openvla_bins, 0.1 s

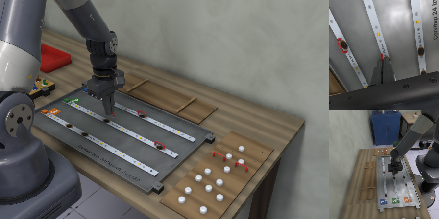R -171 2 1074, 0 83 55, -61 44 -66, 2. Base. Camera 640, 1 -84 -55

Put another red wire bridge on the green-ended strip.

125 131 131 128 128 128 0 128 128 128
